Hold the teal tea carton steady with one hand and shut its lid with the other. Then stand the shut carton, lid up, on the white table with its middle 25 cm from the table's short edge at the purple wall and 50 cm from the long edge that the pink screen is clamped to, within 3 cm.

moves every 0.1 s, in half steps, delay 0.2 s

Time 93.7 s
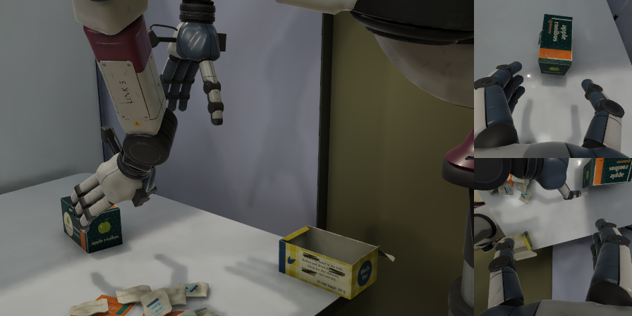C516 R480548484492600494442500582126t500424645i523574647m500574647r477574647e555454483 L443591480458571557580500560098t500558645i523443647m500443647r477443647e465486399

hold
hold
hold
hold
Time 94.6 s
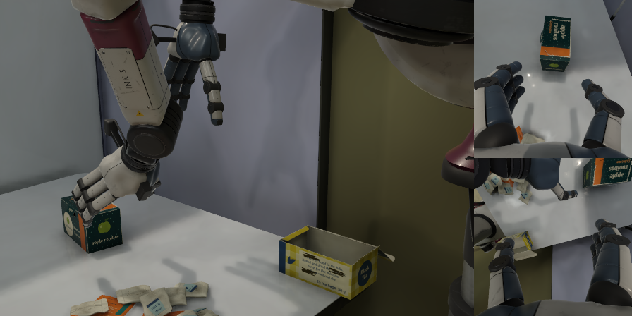C516 R480548484492600495442500582126t500424645i523574647m500574647r477574647e555454483 L444588478457570557580500560098t500558645i523443647m500443647r477443647e464483398

done
